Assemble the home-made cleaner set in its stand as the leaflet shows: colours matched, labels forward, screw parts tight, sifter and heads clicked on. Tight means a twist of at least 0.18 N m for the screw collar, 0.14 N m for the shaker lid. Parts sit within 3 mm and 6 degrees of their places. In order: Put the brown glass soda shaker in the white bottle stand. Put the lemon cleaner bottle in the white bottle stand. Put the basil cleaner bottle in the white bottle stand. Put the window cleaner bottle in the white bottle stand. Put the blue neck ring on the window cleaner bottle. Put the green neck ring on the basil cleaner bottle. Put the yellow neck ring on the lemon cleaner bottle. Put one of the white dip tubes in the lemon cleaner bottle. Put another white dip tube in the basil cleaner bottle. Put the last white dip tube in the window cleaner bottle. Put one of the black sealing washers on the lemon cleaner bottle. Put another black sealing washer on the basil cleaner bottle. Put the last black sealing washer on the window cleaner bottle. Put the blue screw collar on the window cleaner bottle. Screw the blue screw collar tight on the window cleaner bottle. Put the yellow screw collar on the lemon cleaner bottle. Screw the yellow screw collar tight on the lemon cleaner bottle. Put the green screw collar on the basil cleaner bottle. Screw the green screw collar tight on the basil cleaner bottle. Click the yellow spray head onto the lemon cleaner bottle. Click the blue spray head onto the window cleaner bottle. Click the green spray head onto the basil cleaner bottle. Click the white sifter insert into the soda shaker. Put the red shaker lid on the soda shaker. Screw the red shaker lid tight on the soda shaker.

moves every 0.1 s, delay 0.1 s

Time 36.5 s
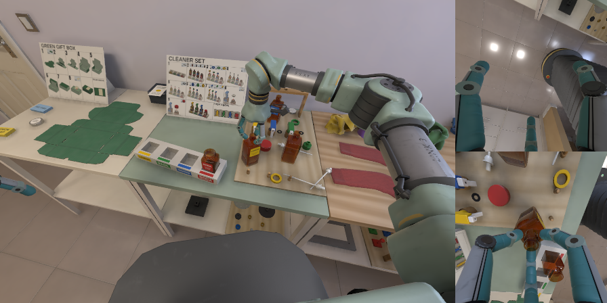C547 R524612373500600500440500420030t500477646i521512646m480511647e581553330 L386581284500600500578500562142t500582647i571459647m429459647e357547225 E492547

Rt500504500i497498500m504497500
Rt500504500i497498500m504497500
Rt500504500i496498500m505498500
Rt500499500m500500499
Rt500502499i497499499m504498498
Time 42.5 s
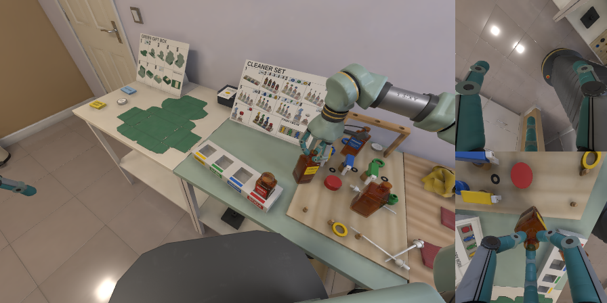C547 R575612349500600500415500447019t500482646i516509646m486507646e626555301 L386581284500600500578500562142t500582647i571459647m429459647e357547225 E492547

R526499470500506500500 B510500522
R525498471500506500500 B510500521
R524498473499505500500 B510501520
R521498475499505500500 B509501519
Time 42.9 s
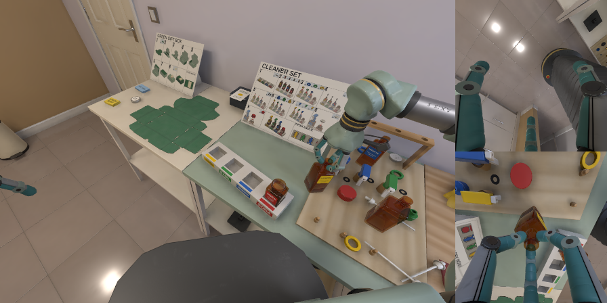C547 R583612340500600500412500452019t500482646i516509646m486507646e633555291 L386581284500600500578500562142t500582647i571459647m429459647e357547225 E492547

R519498475500504500500i482488489m517489489 B508500518
R517498476500504500500 B507500516
R516499478500504500500 B506500514
R515499480500504500500 B506501513
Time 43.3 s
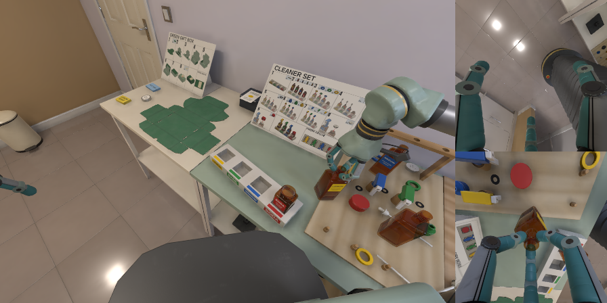C547 R589611333500600500410500456019t500482646i516509646m486507646e638555282 L386581284500600500578500562142t500582647i571459647m429459647e357547225 E492547

R512499483 B505500511
R510498485500502500500 B505500510
R508498488500502500500 B504500508
R507498490 B503500506
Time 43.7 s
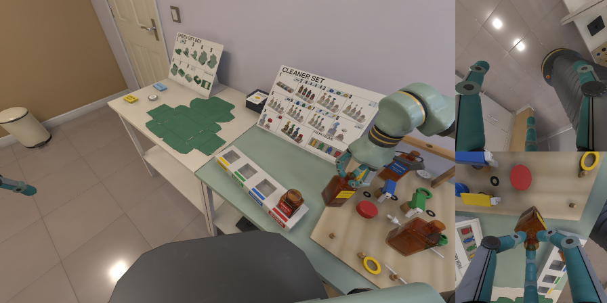C546 R593612328500600500409500459019t500482646i516509646m486507646e641555276 L386581284500600500578500562142t500582647i571459647m429459647e357547226 E492547

R505498492 B502500504
R503498494500501500500
hold
hold
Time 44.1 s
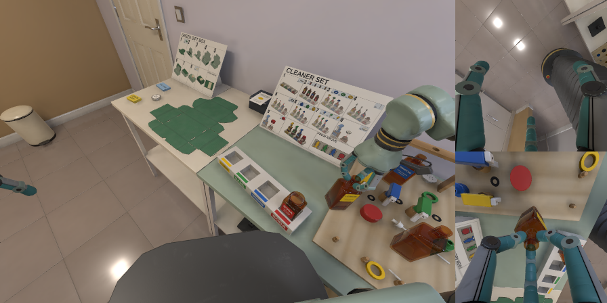C547 R594612326500600500408500461019t500482646i517509646m486507646e642555273 L386581284500600500578500562142t500582647i571459647m429459647e357547226 E492547

hold
E499500
E484500
E456501
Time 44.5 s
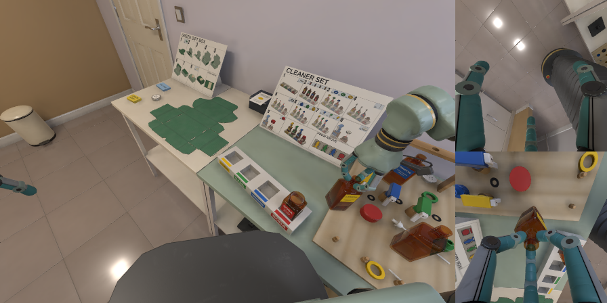C546 R594612326500600500408500461019t500482646i517509646m486507646e641555274 L386581284500600500578500562142t500582647i571459647m429459647e357547226 E492547

E420501
Rt501516492i482487489m517490490 E390502
E373502
E375502
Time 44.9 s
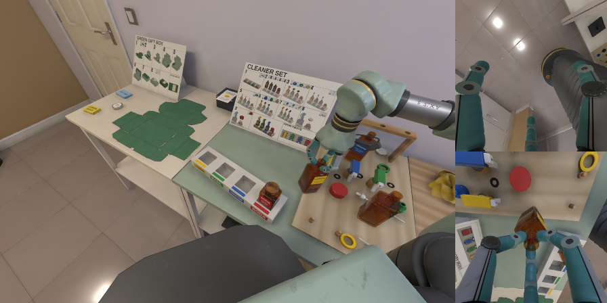C547 R560611350500600500425500434019t500482646i517509646m486508646e621555315 L375581245500600500555500583142t500582647i571459647m429459647e366547181 E474547

E395501
E429501
hold
Rt501516492i481490489m515487490
